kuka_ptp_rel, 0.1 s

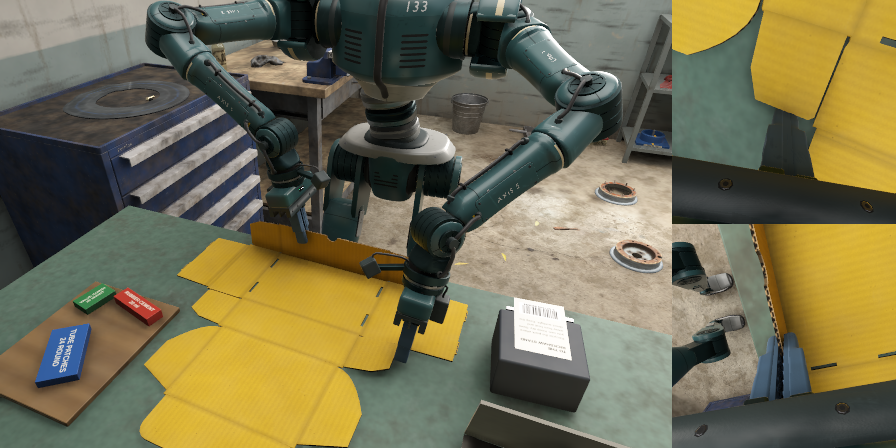R joints 95 29 -124 109 85 -47 -9, 394 -71 61, 1 21 -98, 100 -3 1, 3. L joints 81 32 -112 75 79 -46 -38, 580 187 20, 29 -10 -95, -96 -4 -29, 0. Torso joints 453. Base. Camera 1086 275 592, -78 -31 -55, -37 93 0

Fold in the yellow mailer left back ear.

R: PTP_REL {A1 0.05, A2 0.11, A3 0.00, A4 0.08, A5 0.03, A6 0.01, A7 -0.06}
R: GRIP(0.0)
L: PTP_REL {A1 0.65, A2 0.78, A3 -0.12, A4 0.65, A5 2.73, A6 1.31, A7 -1.79}
L: GRIP(0.2)
